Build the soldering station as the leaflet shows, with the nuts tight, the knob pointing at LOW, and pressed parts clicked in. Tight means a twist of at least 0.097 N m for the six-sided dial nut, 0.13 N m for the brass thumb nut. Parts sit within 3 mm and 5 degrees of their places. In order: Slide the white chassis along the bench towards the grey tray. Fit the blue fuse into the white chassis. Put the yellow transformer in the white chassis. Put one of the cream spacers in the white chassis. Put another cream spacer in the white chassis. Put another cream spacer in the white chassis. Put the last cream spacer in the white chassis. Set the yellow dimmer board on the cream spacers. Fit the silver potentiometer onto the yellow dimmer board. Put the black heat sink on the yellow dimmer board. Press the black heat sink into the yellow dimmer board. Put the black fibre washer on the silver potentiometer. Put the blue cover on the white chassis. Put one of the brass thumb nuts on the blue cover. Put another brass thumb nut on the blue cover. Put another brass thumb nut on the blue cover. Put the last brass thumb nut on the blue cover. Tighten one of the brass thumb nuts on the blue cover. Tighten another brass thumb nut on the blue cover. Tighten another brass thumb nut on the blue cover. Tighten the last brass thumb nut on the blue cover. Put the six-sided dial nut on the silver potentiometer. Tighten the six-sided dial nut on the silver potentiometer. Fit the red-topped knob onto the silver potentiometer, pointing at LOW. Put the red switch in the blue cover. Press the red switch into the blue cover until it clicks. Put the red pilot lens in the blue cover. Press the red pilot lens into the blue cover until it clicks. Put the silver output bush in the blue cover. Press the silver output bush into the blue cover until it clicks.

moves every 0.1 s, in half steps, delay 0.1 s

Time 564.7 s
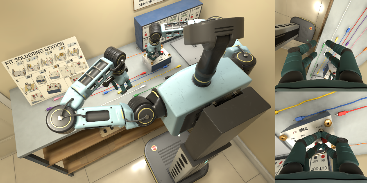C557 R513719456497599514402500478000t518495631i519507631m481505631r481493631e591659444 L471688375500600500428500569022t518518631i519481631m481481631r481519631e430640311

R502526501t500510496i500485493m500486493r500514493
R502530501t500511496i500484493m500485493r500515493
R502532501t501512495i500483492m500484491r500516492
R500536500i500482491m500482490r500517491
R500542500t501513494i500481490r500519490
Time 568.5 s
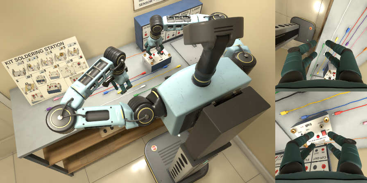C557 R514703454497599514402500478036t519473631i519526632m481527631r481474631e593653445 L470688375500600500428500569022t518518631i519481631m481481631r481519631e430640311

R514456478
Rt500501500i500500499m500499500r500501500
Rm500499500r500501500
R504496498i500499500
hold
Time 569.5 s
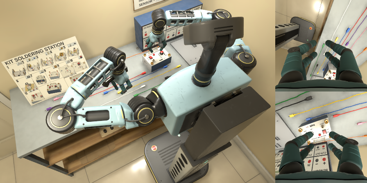C557 R517694450497599514402500478039t519472631i519528631m481528631r481472631e594649445 L471688375500600500428500569022t518518631i519481631m481481631r481519631e430640311

hold
hold
hold
hold
hold
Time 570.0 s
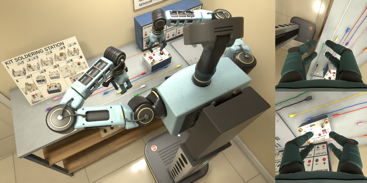C557 R517694450497599514402500478039t519472631i519528631m481528631r481472631e594649445 L470688375500600500428500569022t518518631i519481631m481481631r481519631e430640311

done
